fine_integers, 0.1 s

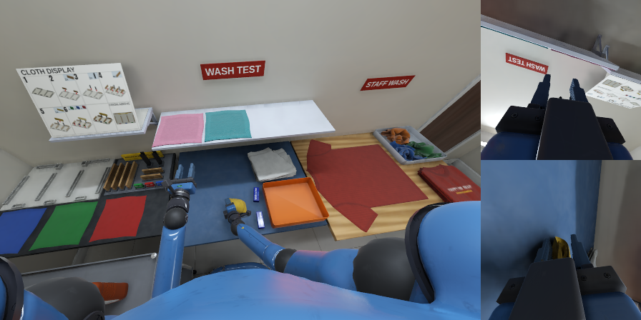R 509 25 819, 81 21 -54, 53 14 84, 39. L 531 182 1190, 100 -6 -5, 5 99 -11, 41. Base. Head -6 52. Camera 105 -8 1761, 61 -7 -79, -11 -99 0
50894,2476,81861,14307,18495,10019,3918,53108,18189,119035,-424,16170,-1262,4064,0,0,0,-1058,9064

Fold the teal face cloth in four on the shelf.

50712,3505,81833,14302,18493,10023,3918,53104,18195,119036,-424,16170,-1263,4064,2,16,3,-1047,9077
